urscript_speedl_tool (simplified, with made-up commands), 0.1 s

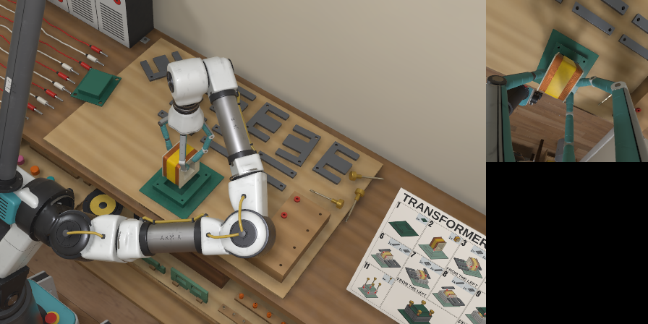R -53 1412 1046, -1 100 0, 79 0 -61, 47, tips 0 -49 199, 14 15 196, -14 15 196. Base. Camera 2343, 5 80 59, 100 -6 0

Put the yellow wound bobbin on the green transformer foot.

speedl(in_tool([-0.005, 0.003, 0.009, 0.00, 0.00, 0.00]), a=5)
rq_move(208)
set_thumb([0.000, 0.000, 0.000])
set_index([0.000, 0.000, 0.000])
set_middle([0.000, 0.000, 0.000])
set_base([0.000, 0.000, 0.00])
